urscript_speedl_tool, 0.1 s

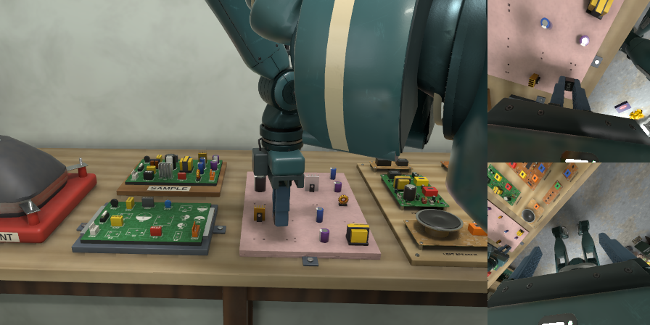R 474 -1 446, 0 100 0, 83 0 -55, 110. L 59 325 599, 0 100 1, 9 1 -100, 15. Base. Camera 372, 0 36 93, 100 0 0

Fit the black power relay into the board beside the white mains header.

speedl(in_tool([0.000, 0.000, 0.000, 0.00, 0.00, 0.00]), a=5) # right
rq_move(0) # right
speedl(in_tool([-0.141, -0.050, -0.028, 0.01, 0.00, -1.57]), a=5) # left
rq_move(231) # left
set_base([0.000, 0.000, 0.00])
